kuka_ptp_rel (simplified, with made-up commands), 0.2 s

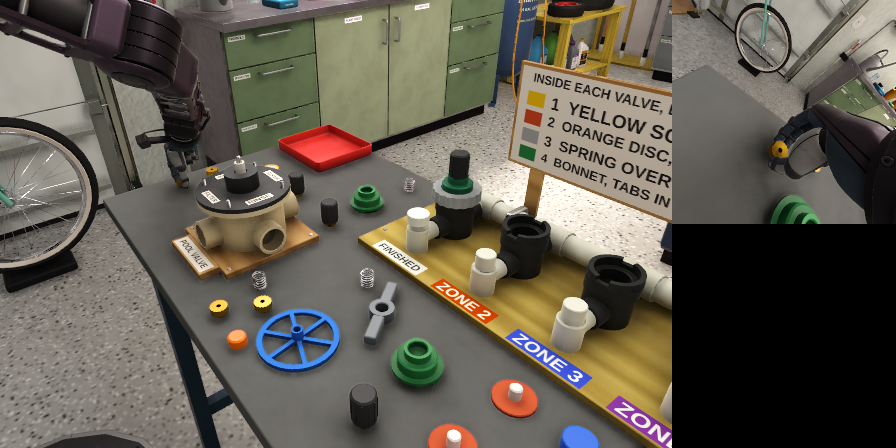R joints 58 19 -103 64 90 -23 -29, 496 19 20, 0 0 -100, 38 92 0, 17, tips 13 22 104, 20 52 106, 5 52 105, -8 36 47, -18 35 42. Torso joints 820. Base. Camera -16 -810 471, 65 54 -53, 62 -78 -5

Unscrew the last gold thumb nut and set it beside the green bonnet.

PTP_REL {A1 -0.58, A2 -0.21, A3 0.34, A4 -0.72, A5 0.46, A6 0.09, A7 -1.05}
GRIP(2.4)
